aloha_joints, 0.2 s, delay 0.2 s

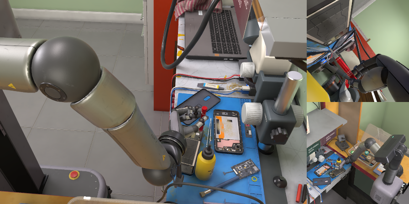R joints 106 13 6 87 -86 74 -75, 564 -25 115, 84 55 -2, -55 83 -8, 5, tips 13 30 104, 20 49 106, 4 48 106, -9 36 46. Torso joints 740. Camera 487 -531 654, -6 71 -70, 100 9 0
[1.856, 0.235, 0.109, 1.517, -1.504, 1.299, -1.304, 0.07, 0.013, 0.030, 0.104, 0.020, 0.049, 0.106, 0.004, 0.048, 0.106, -0.009, 0.036, 0.046, 0.740]

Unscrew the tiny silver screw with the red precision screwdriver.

[1.879, 0.244, 0.118, 1.558, -1.474, 1.280, -1.330, 0.00, 0.017, 0.047, 0.097, 0.018, 0.040, 0.103, 0.004, 0.040, 0.103, -0.009, 0.036, 0.046, 0.740]
